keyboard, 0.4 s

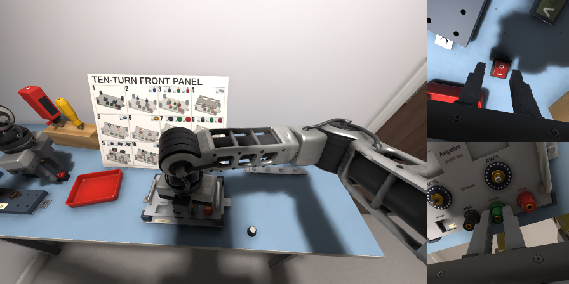R -54 401 167, 0 100 0, 99 0 -17, 15. L -491 422 283, 0 100 0, -19 0 98, 34. Base. Head 0 46. Camera 469, 0 72 70, 100 0 0

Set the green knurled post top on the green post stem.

R> d1 f1 e51 x6
